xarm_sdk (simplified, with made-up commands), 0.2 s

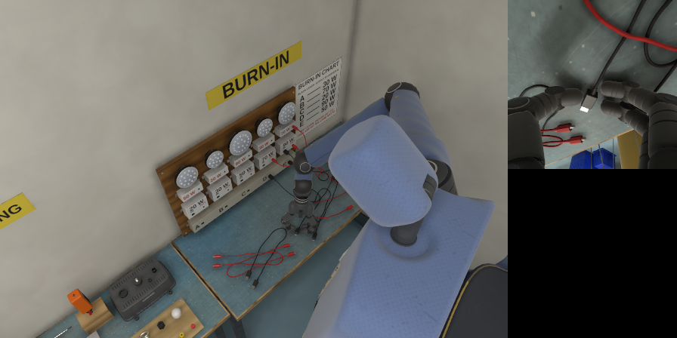R 511 -387 5, -6 19 -98, -86 -51 -5, 23, tips 0 -24 159, 15 20 158, -15 23 160. Base. Camera 8 395 1424, 47 -50 -73, -78 -61 -8
arm.set_servo_cartesian([511.0, -387.1, 4.8, -177.0, 11.3, -58.5])
arm.set_gripper_position(128)
arm.move_thumb(0.0, -24.0, 158.6)
arm.move_index(15.2, 20.1, 158.2)
arm.move_middle(-15.2, 22.9, 159.7)
base.move(0.0, 0.0, 0.0)

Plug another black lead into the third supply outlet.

arm.set_servo_cartesian([508.7, -386.5, -3.4, -176.9, 11.5, -58.5])
arm.set_gripper_position(138)
arm.move_thumb(0.0, -23.9, 158.5)
arm.move_index(15.2, 24.1, 161.2)
arm.move_middle(-15.2, 23.3, 160.1)
